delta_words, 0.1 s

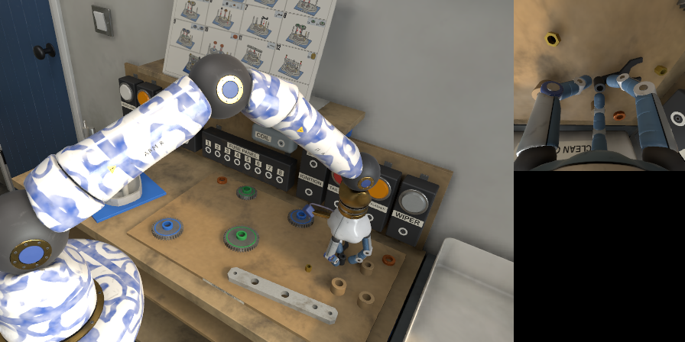R 241 652 659, 7 99 11, 76 -12 63, 27, tips 0 -21 147, 19 10 147, -18 11 146. Base. Camera 685, 4 55 84, 100 -7 0

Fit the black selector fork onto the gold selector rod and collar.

R right 0 tipaway 0 close 3t500503500i498499500m502499500 B500500500
